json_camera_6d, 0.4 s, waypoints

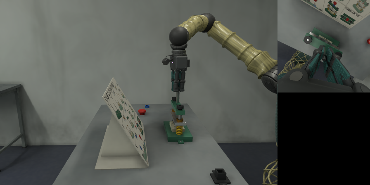R 183 -24 1032, 2 97 23, -20 -22 95, 11. Camera 439, -2 -97 -22
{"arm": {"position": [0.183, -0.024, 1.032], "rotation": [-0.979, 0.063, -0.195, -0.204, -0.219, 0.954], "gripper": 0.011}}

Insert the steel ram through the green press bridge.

{"arm": {"position": [0.181, -0.012, 1.034], "rotation": [-0.979, 0.058, -0.197, -0.205, -0.219, 0.954], "gripper": 0.000}}
